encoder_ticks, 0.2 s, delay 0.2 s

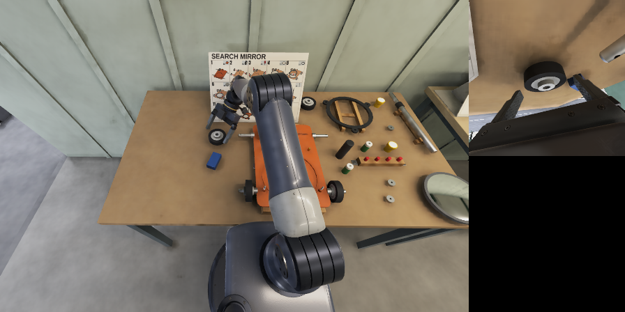R joints -12 72 46 33 87 -132, 566 230 41, -45 46 -76, -71 -71 0, 104. Torso joints 463. Base. Head 0 57. Camera 11 153 716, 54 0 -84, 0 -100 0
1913,2873,2566,2421,3040,543,104,463,0,0,2048,2048,2697

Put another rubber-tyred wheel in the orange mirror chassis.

1914,2901,2559,2422,3021,532,104,463,0,0,2048,2047,2697
